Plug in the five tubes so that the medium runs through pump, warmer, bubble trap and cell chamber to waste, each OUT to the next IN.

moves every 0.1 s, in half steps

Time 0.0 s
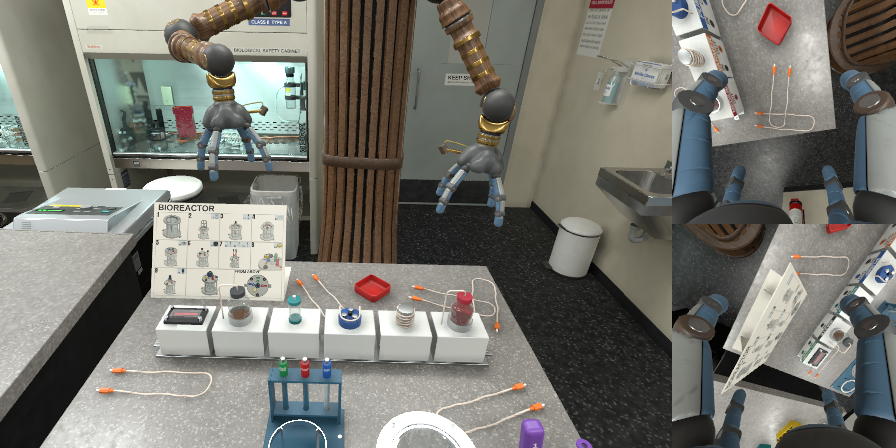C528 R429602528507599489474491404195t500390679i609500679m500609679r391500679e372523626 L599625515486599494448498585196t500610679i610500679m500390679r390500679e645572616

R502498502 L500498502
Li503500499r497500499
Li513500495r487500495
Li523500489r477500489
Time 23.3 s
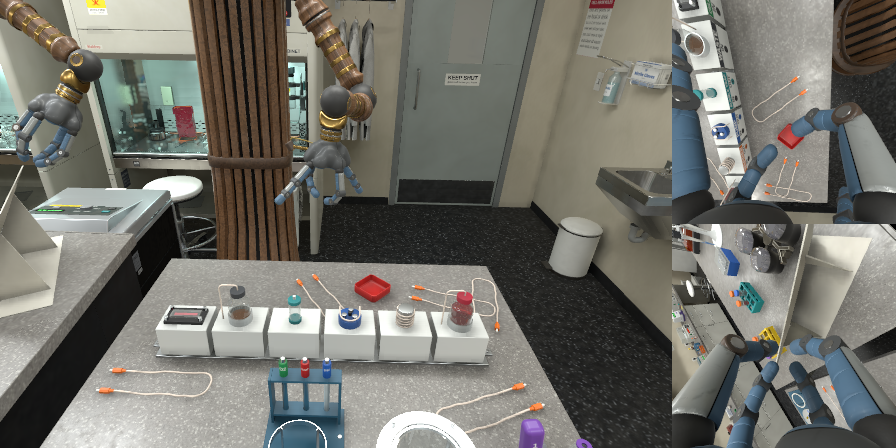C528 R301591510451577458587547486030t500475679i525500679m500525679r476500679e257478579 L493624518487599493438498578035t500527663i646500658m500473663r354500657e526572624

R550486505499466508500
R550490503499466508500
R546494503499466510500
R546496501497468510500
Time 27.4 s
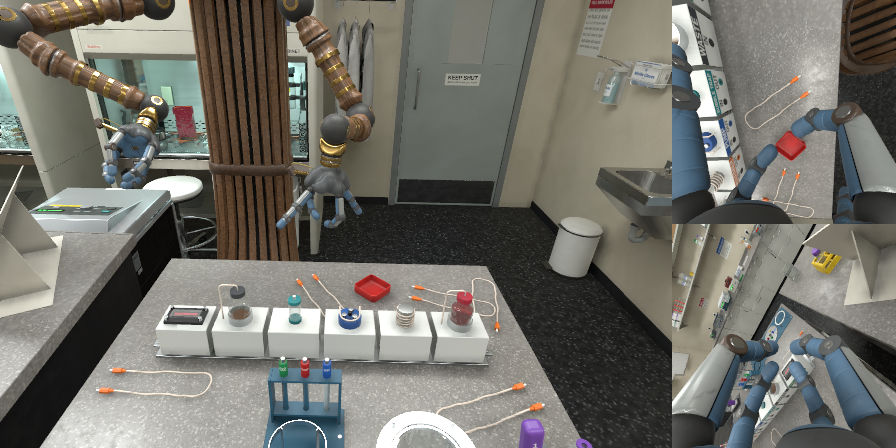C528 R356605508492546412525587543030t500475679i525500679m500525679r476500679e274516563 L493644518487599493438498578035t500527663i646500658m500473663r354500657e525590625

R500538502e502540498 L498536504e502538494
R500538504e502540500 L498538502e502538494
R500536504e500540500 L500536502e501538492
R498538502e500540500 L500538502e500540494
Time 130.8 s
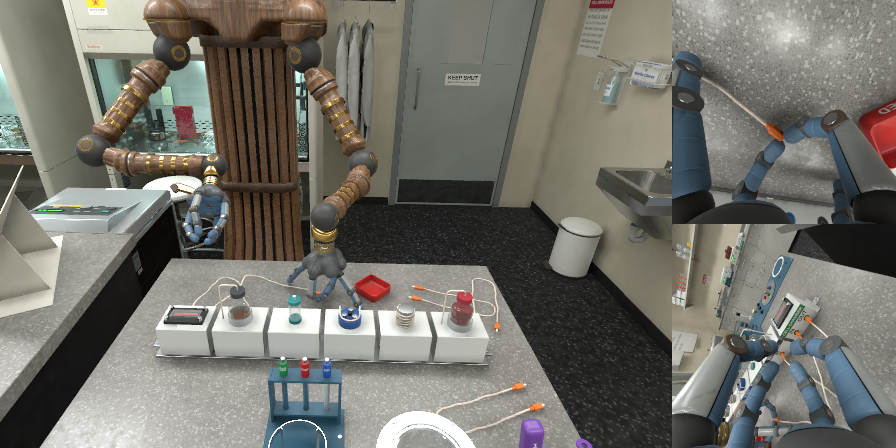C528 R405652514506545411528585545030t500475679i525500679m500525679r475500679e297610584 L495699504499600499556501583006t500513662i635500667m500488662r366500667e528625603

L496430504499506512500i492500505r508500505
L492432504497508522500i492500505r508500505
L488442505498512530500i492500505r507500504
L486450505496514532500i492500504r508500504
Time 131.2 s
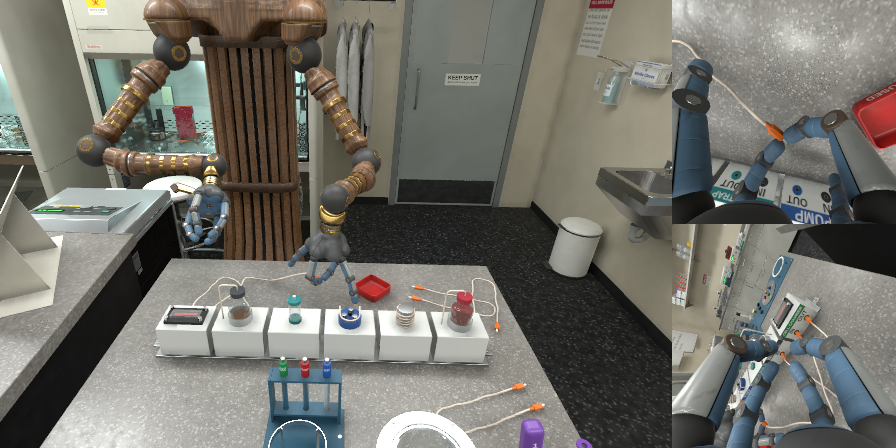C528 R405652514506545411528585545030t500475679i525500679m500525679r475500679e297610584 L493685504484599498560511579006t500513662i625500673m500488662r376500672e532624606

L484456505494512534500i495500502r507500504e511500513
L482462505494512534500
L484464505492512533500t500491494i496500502r504500502
L482468507492512533500
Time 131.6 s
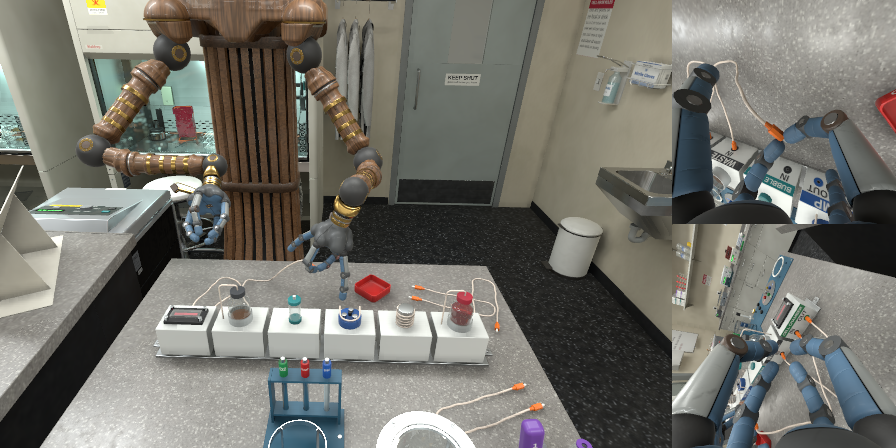C528 R405652514506545411528585545030t500475679i525500679m500525679r475500679e297610584 L489677505460592496563531572006t500513662i619500675m500488662r383500676e533626610

L480468507492512533500
L478472507490512533500
L480474507490510533500
L478474505490510533500
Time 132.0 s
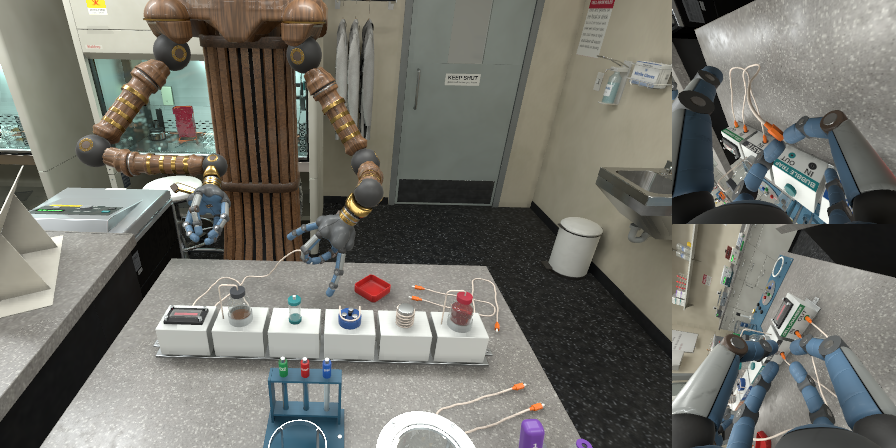C528 R405652514506545411528585545030t500475679i525500679m500525679r475500679e297610584 L484670506438578494559551563005t500513663i616500677m500488662r384500677e531628614

L476476505488510531500
L476478507486508531500
L476478507488508533500e486510507
L474478508488508533500e488508503
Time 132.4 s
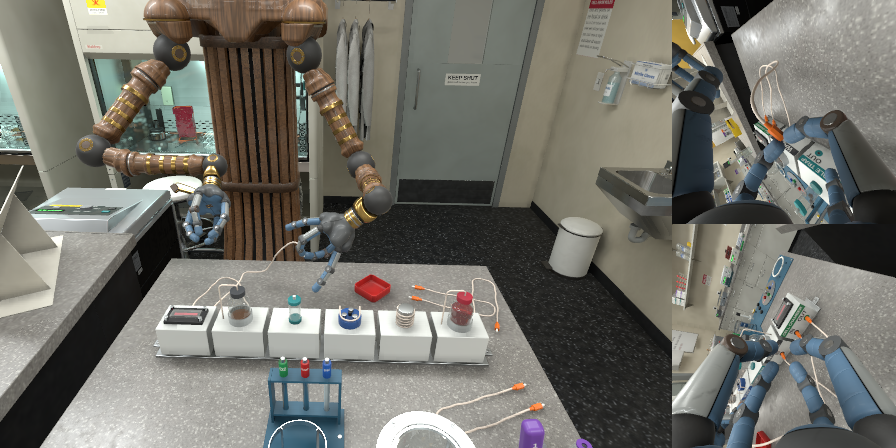C528 R405652514506545411528585545030t500475679i525500679m500525679r475500679e297610584 L478664507421561493548569554005t500513663i616500677m500488662r384500677e527631616

R502498504 L474480508486508531500
R516494507500496496500 L472480508486506531500
R533490512499490490500 L470480508486506533500
R549486515497484484500 L469482510484506533500
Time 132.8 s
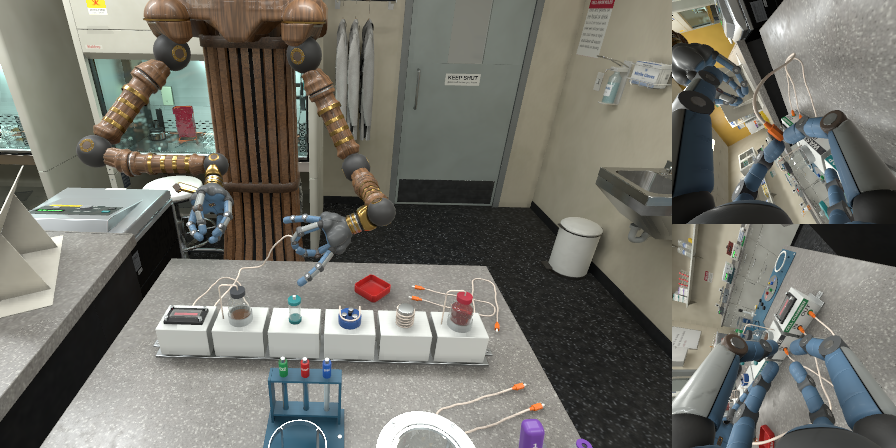C528 R409651515511545411530584546030t500475679i525500679m500525679r475500679e298611583 L472660508408539492532584543005t500513663i616500677m500488662r384500677e522634617

R559484516497480478500 L469480510484504531500
R561482518497476476500 L468478508486502531500
R559484518496474474500 L466478508486502531500
R557484516498472474500e482492507 L462476508484502531500t500491493m499512492
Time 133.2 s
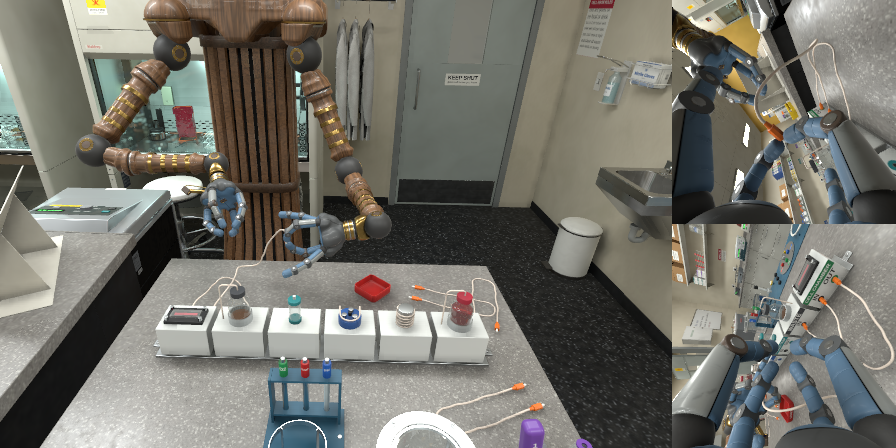C528 R424647518532539414536579549030t500475679i525500679m500525679r475500679e297610583 L465654509402515491511594532005t500513663i616500677m501488662r384500677e515638618

R557486516498472474500e484492507 L461478510486502529500
R557484516499474476500e492494500 L464478508488500525500
R557486516501476478500e500498498 L466480508489500521500
R553486515501480482500e508502496 L474482508493500516500
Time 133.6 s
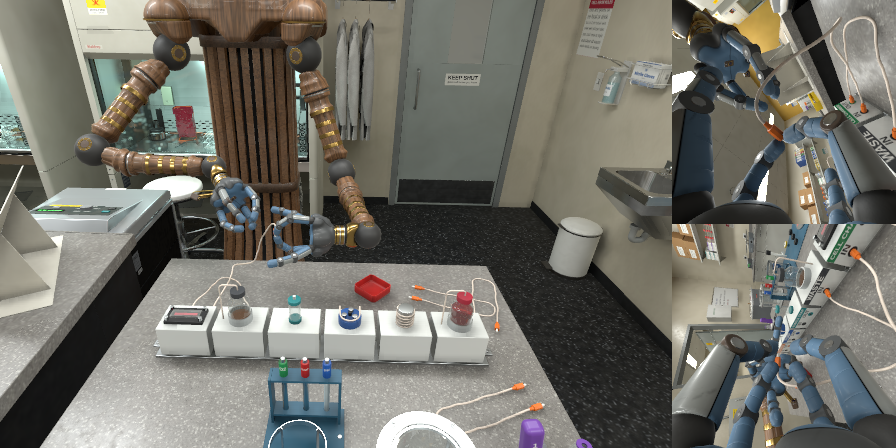C528 R437644522554531422540572556030t500475679i525500679m500525679r475500679e296610584 L457649511401495491493597522005t500513663i616500677m500488663r384500677e508640619

R549488511499486488500e516506493 L480484507495500512500
R542496499500492494500e523510491 L488490505
R535506488e529510486
R531510484
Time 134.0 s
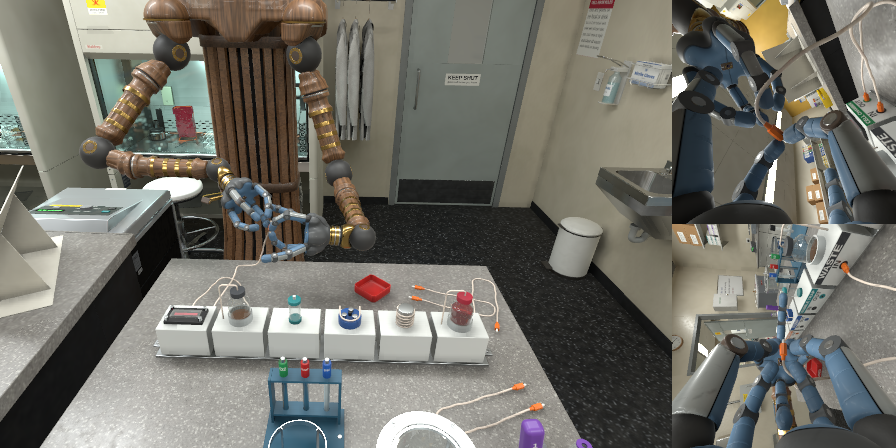C528 R446643522561528426540570559030t500475679i525500679m500525679r475500679e302612582 L454647511401489492488597519005t500513663i616500677m500488663r384500677e506641620

R525508484
R519504489
R514502493
R506502498
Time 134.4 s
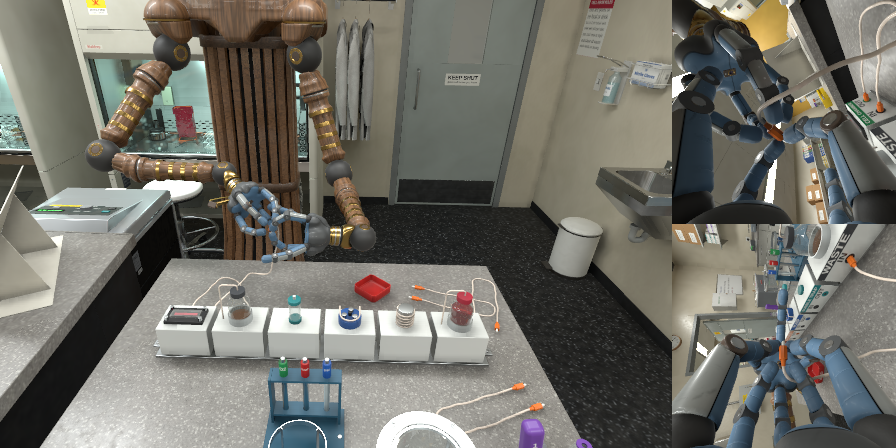C528 R452645519561528426540570559030t500475679i525500679m500525679r475500679e307613580 L454647511401489492488597520005t500512663i616500677m500488663r384500677e506641620

hold
hold
hold
hold
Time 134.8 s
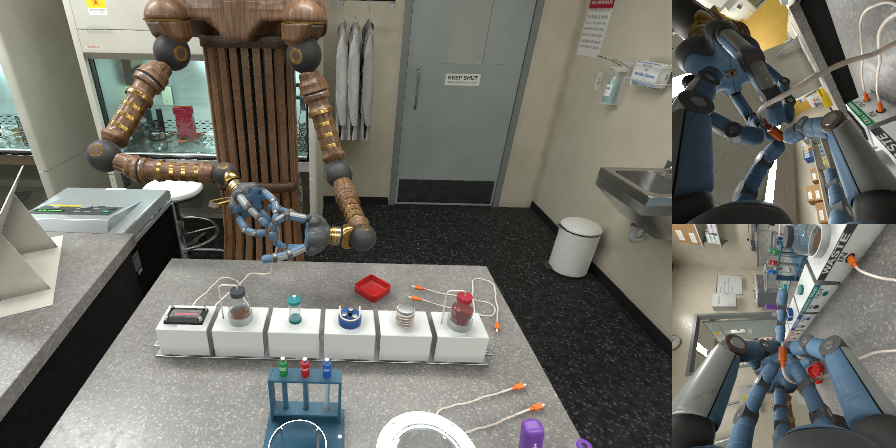C528 R453645518561528426540570559030t500475679i525500679m500525679r475500679e307613580 L454647511401489492488597520005t500512663i616500677m500488663r384500677e506641620

R500496504t500503500i498500500m500497500r503500500
R500496506500502500500t500505500i496500500m500495500r505500500
R500496506i496500500m500495500r505500500
R500496504t500505500i495500500m500495500r505500500
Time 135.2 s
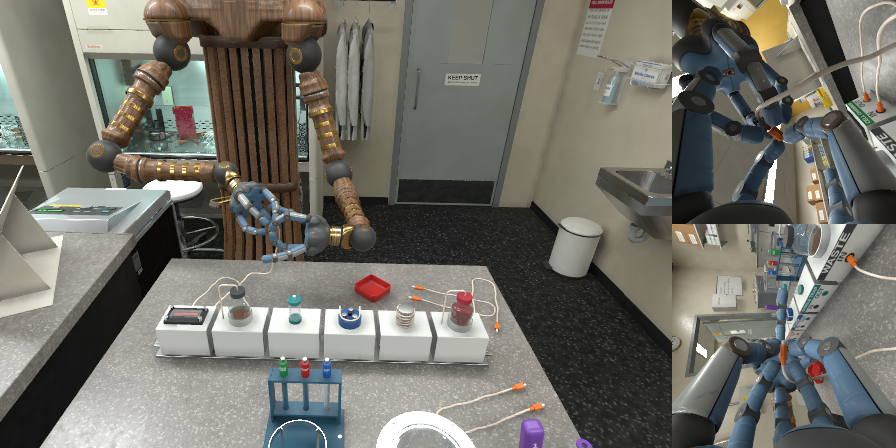C528 R453645519560528425540570559022t500479679i522500679m500521679r479500679e307614580 L454647511401489492488597520005t500512663i616500677m500488663r384500677e506641620

Rt500505500i495500500m500495500r505500500
Rt500505500i495500500m500494500r506500500
Rt500505500i495500500m500494500r506500500
Rt500505500i495500500m500494500r506500500
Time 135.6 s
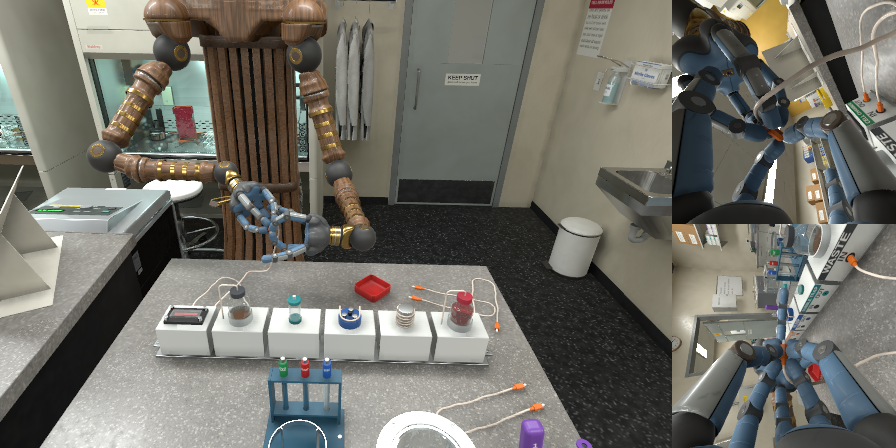C528 R453645519560528425540570559011t500485679i517500679m500516680r484500680e307614580 L454647511401489492488597520005t500512663i616500677m500488663r384500677e506641620

Rt500505500i495500500m500498499r501500499
Rt500500499i494500500
Rt500499499i496500499
Rt500505497i494500496m500490496r510500496
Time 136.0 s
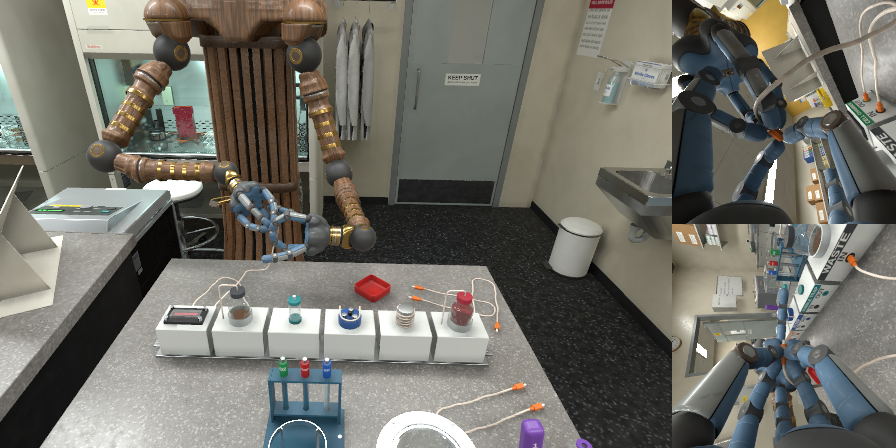C528 R453645519560528425540570559009t500486679i513500680m500515680r484500680e307614580 L454647511401489492488597520005t500512663i616500677m500488663r384500677e506641620

Rt500509496i490500493m500486493r515500493 Lt500494494m500509493
Rt500510495i488500492m500484492r517500492 Lt500498498m500503498
Rm499485492 Lt500501500m500499500
Lt500501500
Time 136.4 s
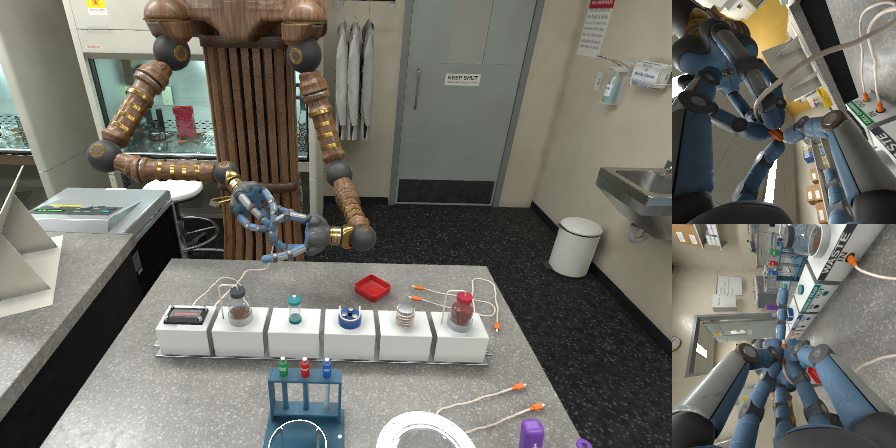C528 R453645519560528425540570559005t500488678i511500678m501513679r486499680e307614580 L454647511401489492488597520006t500513662i616500677m500487663r384500677e506641620

Lt500502500m500498500
Lt500503500m500497500
Lt500506500i505500497m500493500r494500497
Lt500511500i517500491m501487500r483500491
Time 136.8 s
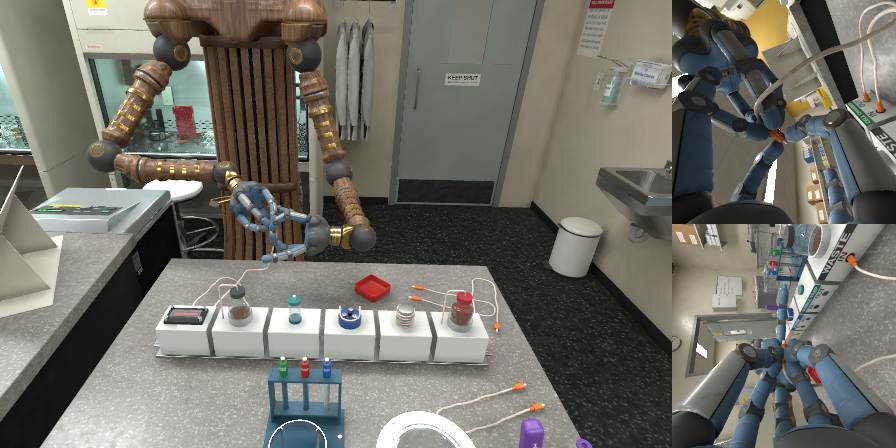C528 R453645519560528425540570559005t500489678i511500678m501513679r486499680e307614580 L454647511401489492488597520013t500517662i617500677m500484663r383500676e506641620

Lt500511500i517500490m500488500r480500488
Li516500490r481500488
Rt500509495m499485491r516501491 Li513500490m500497500r485500489
Ri488500493 Li512500490r491500493
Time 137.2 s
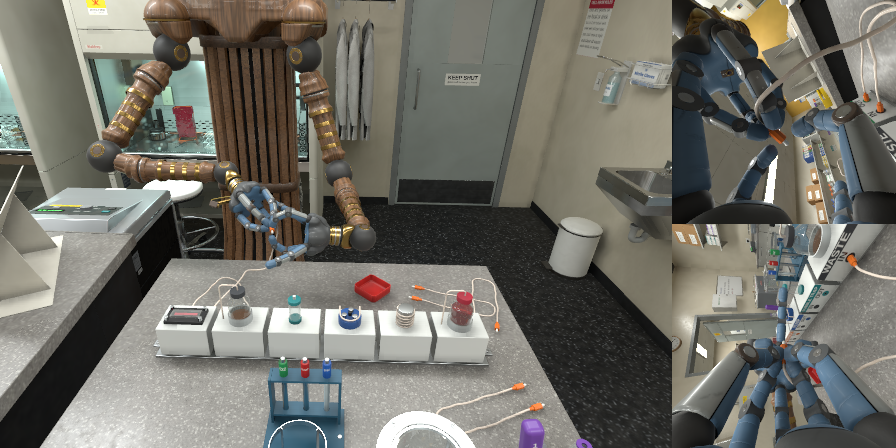C528 R453645519560528425540570559005t500489678i511500678m502513679r487499680e308614580 L454647511401489492488597520035t500527663i637500665m500473663r360500663e506641620

Rm498484491 Li509500493r494500495
Rt500510495r517501491
L502500504i502500498
Ri487500492m498483490r517501490 L524502504r499500499
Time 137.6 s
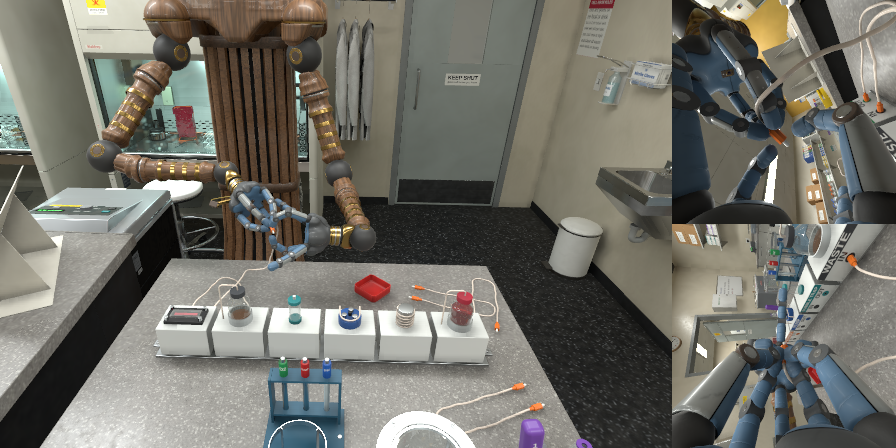C528 R453645519560528425540570559004t500490678i511501678m502513679r488498680e307614580 L455647511401489492488597520035t500528662i646500658m500473662r355500658e506641620

L551502507i500500499
L573502507498500496500i505500496e540484492
R500500502 L583502507496498492500i505500496e546480493
R506510496496502506500 L574494505491494483500e540484502
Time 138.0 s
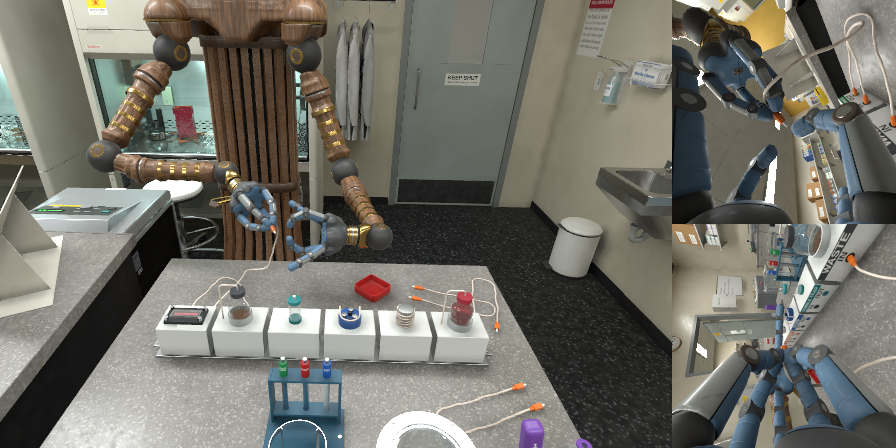C528 R453645519560528425540570559001t500492677i508500676m503512679r488498679e308614580 L470648512401492491490598518035t500528662i644500660m500473662r354500657e513639619

R509522487495502512500 L558486504484492473500
R513532481493502520500 L546480501482494469500
R515538477490504527500 L538478500484494469500
R517538477490504531500 L534478498484494469500
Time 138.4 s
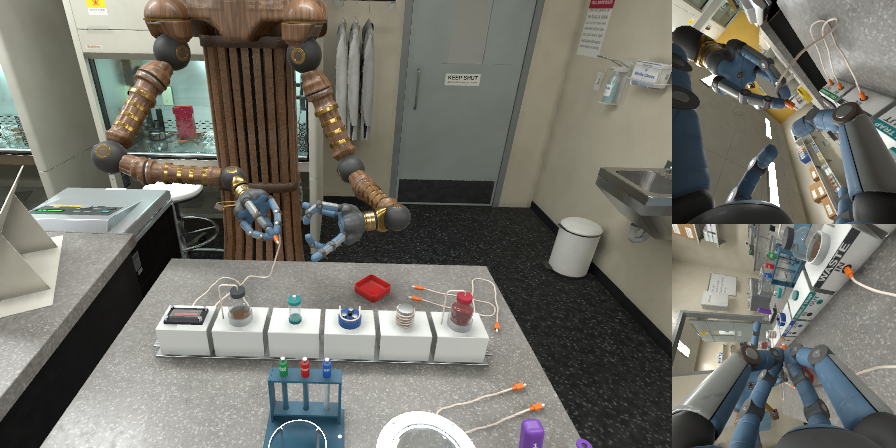C528 R456652514554532422530579554001t500492677i508500676m503512679r488498679e315613575 L481645512402512485511599506035t500528662i646500658m500473662r354500657e518637622

R517536479490504533500t500508495i489500493m497483489r517502489 L530476498482496469500
R515534479492504535500 L526472496484496469500
R513532481492502535500i488500493m497482489r518502489 L524472497484496469500
R513530483492502535500 L522472497484498469500e532484500
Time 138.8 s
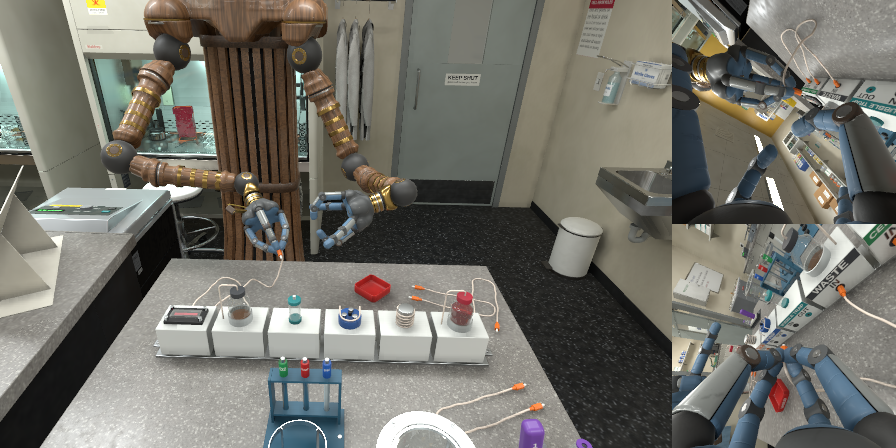C528 R460660509543539419510588547000t500492677i508500676m503512679r489497679e328609567 L488641511408533479535594495035t500528662i646500658m500473662r354500657e522636624

R513530483494502534500 L518470497486500469500
R513528483496502534500 L518470497486500467500
R513528483496500534500 L516470495486502467500
R513528483496500534500t500506496i491500494m497485491r515503491 L518468495486504467500
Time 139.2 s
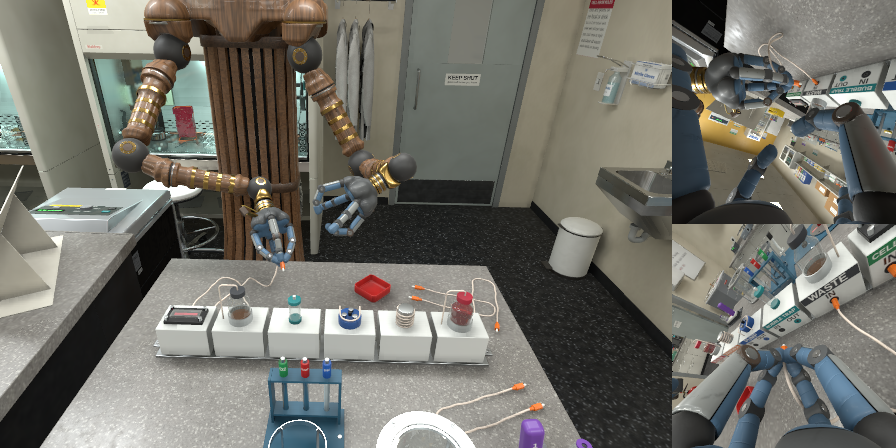C528 R463668505531545417486589543000t500492677i508500676m503512679r489497679e341606560 L493635509419553474557581485035t500528662i646500658m500473662r354500657e529632624

R513528481496500534500t500505497i493500496m497486493r513503493 L516468495488504469500
R513528481498500534500 L516468495488504469500
R511530481500498534500 L516468495488504467500
R511530479500498536500r514503492 L518468495490504467500e543464483
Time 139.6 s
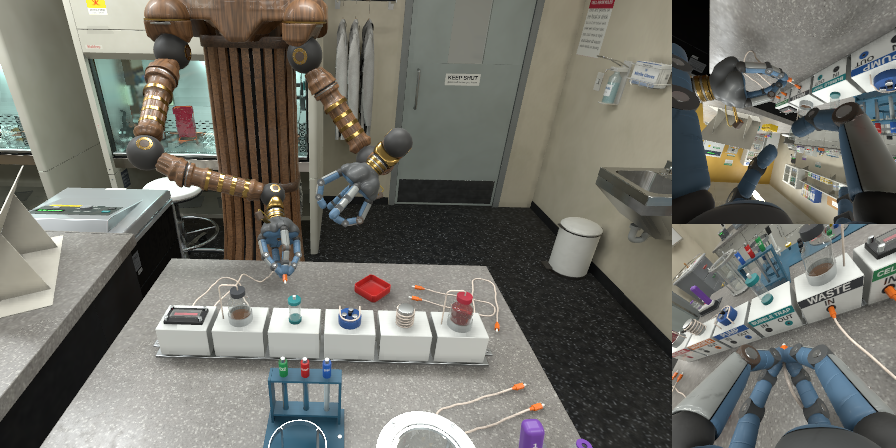C528 R466675500519550416463583541001t500492677i508500676m503512679r488497679e355602557 L498629507433569471575562476035t500528662i646500658m500473662r354500657e537627621

R513528477502498536500 L518466493490506467500
R514530475504498534500 L520464493490508467500
R512534471504498534500 L520464493492508468500
R510534463504498532500t500506496i491500495m497485491r515503491 L522466493494506470500
